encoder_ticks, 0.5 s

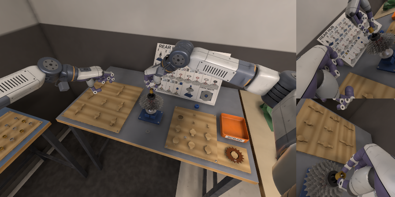R joints 80 53 -76 102 77 -61 14, 594 -186 192, 2 1 -100, 81 59 2, 4, tips 15 34 124, 16 60 125, 7 45 63, -10 42 56, -22 42 51. L joints 86 30 -91 70 137 -42 -60, 660 13 197, 10 -39 -91, -23 89 -40, 29, tips 17 -16 107, 16 -78 108, 6 -43 74, -10 -40 66, -21 -39 60. Torso joints 701. Base. Head -17 43. Camera 129 -24 591, 70 -21 -69, -29 -96 0
2963,2649,1188,3210,2922,1359,2206,4,15,34,124,16,60,125,7,45,63,-10,42,56,-22,42,51,3028,2385,1015,2840,3608,1565,1368,29,17,-16,107,16,-78,108,6,-43,74,-10,-40,66,-21,-39,60,701,0,0,2048,1854,2540

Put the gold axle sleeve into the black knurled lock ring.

2953,2651,1185,3211,2914,1368,2206,0,17,45,121,17,48,122,7,45,63,-10,42,56,-21,42,51,3028,2386,1015,2840,3608,1565,1368,29,16,-16,107,16,-78,108,6,-43,74,-10,-40,66,-22,-39,59,701,0,0,2048,1856,2540
